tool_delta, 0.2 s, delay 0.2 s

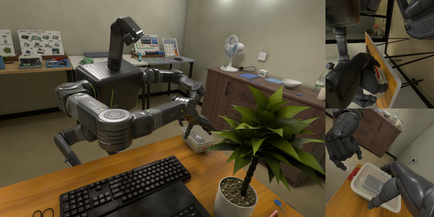R 190 470 718, 2 99 15, 88 -9 47, 96, tips 15 -14 122, 21 105 124, 3 100 126, -13 101 123, -28 93 108. L 169 491 836, 20 70 -68, 96 0 28, 37, tips 16 -11 124, 15 -83 126, 6 -44 75, -10 -40 66, -22 -39 60. Base. Camera 535, 2 43 90, 100 -6 0

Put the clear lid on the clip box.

R505499508500501500491t498531505i499490503m501484500r500497501l500499500 L499500500500500500501t500500500i500500500m500500500r500500500l500500500 B500500500
